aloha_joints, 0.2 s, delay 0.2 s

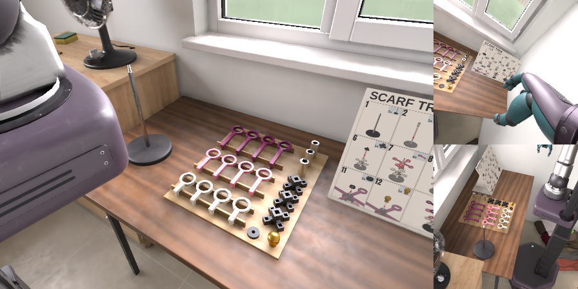R joints 85 22 6 105 47 56 -105, 257 -385 459, 6 5 -100, 100 -5 5, 66, tips 15 5 124, 24 85 125, 6 89 125, -9 40 66, -21 39 60. Torso joints 892. Base. Camera 51 -325 563, 55 57 -61, 70 -71 -3
[1.478, 0.390, 0.100, 1.835, 0.825, 0.972, -1.827, 0.69, 0.015, 0.005, 0.124, 0.024, 0.085, 0.125, 0.006, 0.089, 0.125, -0.009, 0.040, 0.066, -0.021, 0.039, 0.060, 0.892, 0.000, 0.000, 0.000]

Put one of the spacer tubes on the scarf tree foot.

[1.384, 0.468, 0.223, 2.124, 1.157, 0.593, -1.934, 0.43, 0.015, 0.016, 0.124, 0.024, 0.073, 0.125, 0.006, 0.076, 0.125, -0.009, 0.040, 0.066, -0.022, 0.039, 0.059, 0.892, 0.000, 0.000, 0.000]
